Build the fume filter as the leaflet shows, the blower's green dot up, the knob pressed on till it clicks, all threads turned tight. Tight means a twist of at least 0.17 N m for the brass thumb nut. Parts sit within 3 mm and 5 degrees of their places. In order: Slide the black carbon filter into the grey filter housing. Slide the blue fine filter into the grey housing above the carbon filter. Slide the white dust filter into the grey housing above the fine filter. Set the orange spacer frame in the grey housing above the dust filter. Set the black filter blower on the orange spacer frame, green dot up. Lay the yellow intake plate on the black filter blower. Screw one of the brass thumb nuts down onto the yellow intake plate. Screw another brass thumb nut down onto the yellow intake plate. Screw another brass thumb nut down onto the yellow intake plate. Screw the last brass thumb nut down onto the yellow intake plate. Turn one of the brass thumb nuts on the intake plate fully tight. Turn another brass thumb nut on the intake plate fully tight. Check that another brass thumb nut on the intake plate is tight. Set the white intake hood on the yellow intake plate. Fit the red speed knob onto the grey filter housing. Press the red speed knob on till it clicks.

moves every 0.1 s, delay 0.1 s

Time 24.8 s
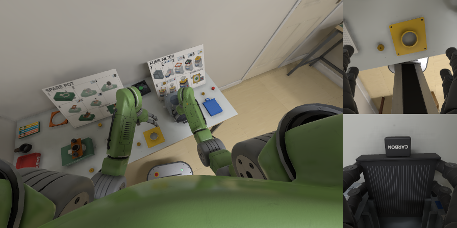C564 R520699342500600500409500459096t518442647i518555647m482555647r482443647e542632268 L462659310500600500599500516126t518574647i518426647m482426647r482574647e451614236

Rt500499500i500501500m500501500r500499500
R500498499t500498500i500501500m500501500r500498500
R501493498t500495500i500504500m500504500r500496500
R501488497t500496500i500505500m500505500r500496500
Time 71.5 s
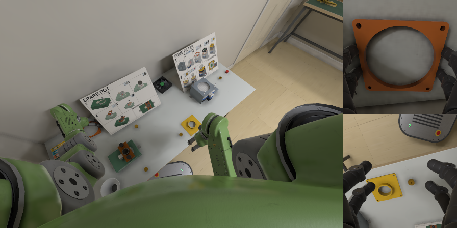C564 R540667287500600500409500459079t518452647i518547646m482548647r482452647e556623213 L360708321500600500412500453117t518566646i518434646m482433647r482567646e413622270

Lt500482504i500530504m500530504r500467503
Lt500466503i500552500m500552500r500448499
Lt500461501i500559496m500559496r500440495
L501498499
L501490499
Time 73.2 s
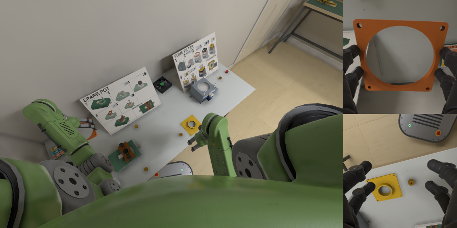C564 R540667287500600500409500459079t518452647i518547646m482548647r482452647e556624214 L379667303499600501415500448113t518565648i518435647m482435647r482564647e433625250

L553489513499498499500
L553493517499498499500
L553495518499498499500
L553497518500498499500
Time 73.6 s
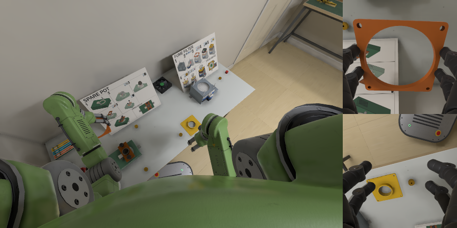C564 R539668287500600500409500459079t518452647i518547646m482548647r482452647e555625214 L401662308499600501416500445113t518565648i518435647m482435647r482564647e441624247

L554497518500498499500
L554498516500498499500
L554499515500497499500
L555500514
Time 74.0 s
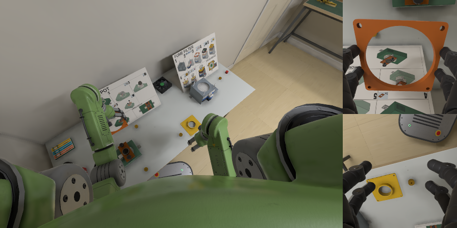C564 R540668287500600500409500459079t518452647i518547646m482548647r482452647e555625214 L423661315499600500418499443113t518565648i518436647m482435647r482564647e446625246

L555502512500498499500
L555503510500498499500
L554503509500497499500
L552504509501497499500
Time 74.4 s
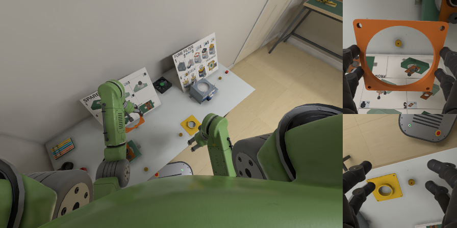C564 R539668287500600500409500459079t518452647i518547646m482548647r482452647e555625214 L446662320499600500420499440113t518565648i518436647m482435647r482564647e449627249

L548504507
L537503505500499499500
L525501503500499499500
L513501502
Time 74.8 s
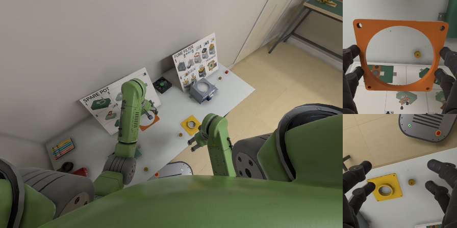C564 R539668287500600500409500459079t518452647i518547646m482548647r482452647e555625213 L465663323499600500422500437113t518565648i518436647m482435647r482564647e453629252

L504500500
hold
Lt500463500
hold
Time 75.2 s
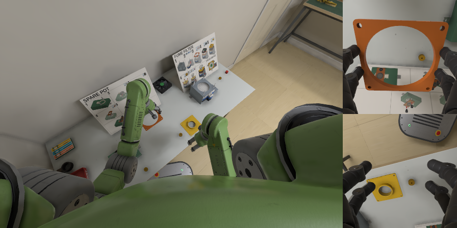C564 R539668287500600500409500459079t518452647i518547646m482548647r482452647e555625213 L469663324500600500423500437113t518565648i518436647m482435647r482564647e454629253

hold
L499500500
hold
hold
L499499499
